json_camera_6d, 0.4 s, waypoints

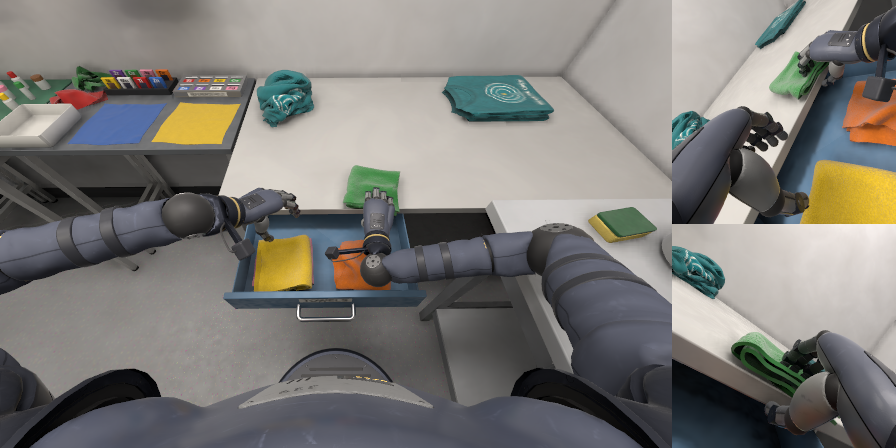R 94 -46 697, 7 -21 97, 7 -97 -22, 40, tips 15 21 124, 21 76 125, 4 76 125, -12 73 122, -28 74 109. L -128 1 587, 14 42 90, -65 72 -23, 68, tips 15 -5 125, 21 -88 125, 4 -88 125, -13 -89 122, -27 -87 110. Base. Head 0 56. Camera 1376, 0 -56 -83
{"right": {"position": [0.094, -0.046, 0.697], "rotation": [-0.995, -0.082, 0.053, 0.069, -0.974, -0.217], "gripper": 0.040, "thumb": [0.015, 0.021, 0.124], "index": [0.021, 0.076, 0.125], "middle": [0.004, 0.076, 0.125], "ring": [-0.012, 0.073, 0.122], "little": [-0.028, 0.074, 0.109]}, "left": {"position": [-0.128, 0.001, 0.587], "rotation": [0.746, 0.552, -0.373, -0.651, 0.722, -0.232], "gripper": 0.068, "thumb": [0.015, -0.005, 0.125], "index": [0.021, -0.088, 0.125], "middle": [0.004, -0.088, 0.125], "ring": [-0.013, -0.089, 0.122], "little": [-0.027, -0.087, 0.110]}, "base": [0.000, 0.000, 0.000], "head": [-0.001, 0.976]}

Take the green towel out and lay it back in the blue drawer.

{"right": {"position": [0.094, -0.040, 0.695], "rotation": [-0.995, -0.081, 0.055, 0.056, -0.930, -0.363], "gripper": 0.036, "thumb": [0.015, 0.024, 0.124], "index": [0.021, 0.073, 0.125], "middle": [0.004, 0.074, 0.125], "ring": [-0.012, 0.069, 0.122], "little": [-0.028, 0.071, 0.109]}, "left": {"position": [-0.128, 0.001, 0.587], "rotation": [0.746, 0.553, -0.373, -0.651, 0.722, -0.232], "gripper": 0.068, "thumb": [0.015, -0.005, 0.125], "index": [0.021, -0.087, 0.125], "middle": [0.004, -0.088, 0.125], "ring": [-0.013, -0.089, 0.122], "little": [-0.028, -0.091, 0.108]}, "base": [0.000, 0.000, 0.000], "head": [-0.001, 0.976]}
